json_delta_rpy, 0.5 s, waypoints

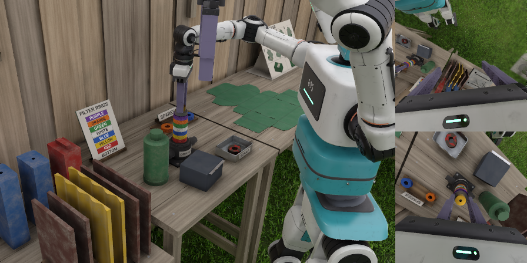R 500 -293 213, 0 0 -100, 16 99 0, 41. L 448 240 573, 0 0 -100, 0 100 0, 128. Base. Camera 477 962 822, -3 -87 -49, -100 0 6

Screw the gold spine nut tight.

{"right": {"position": {"x": 0.1, "y": -0.6, "z": 0.4}, "rotation": {"roll": -0.2, "pitch": -0.1, "yaw": 17.1}, "grip": 0.01}, "left": {"position": {"x": -0.1, "y": -0.1, "z": 0.0}}}
